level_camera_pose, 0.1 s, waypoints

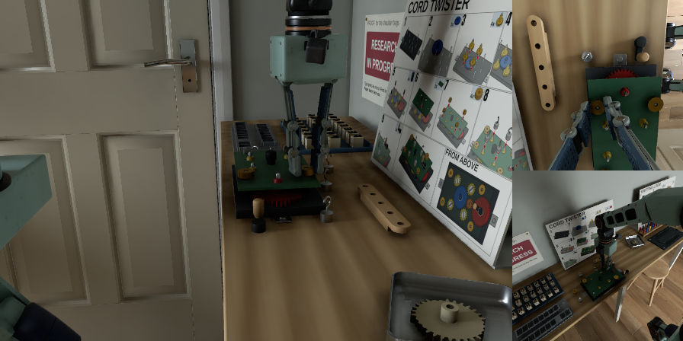R 71 195 665, 0 100 1, -96 0 -29, 22. Base. Camera 261, -1 30 95, 100 2 0
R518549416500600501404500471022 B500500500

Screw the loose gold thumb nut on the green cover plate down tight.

R518549416500600501400500499013
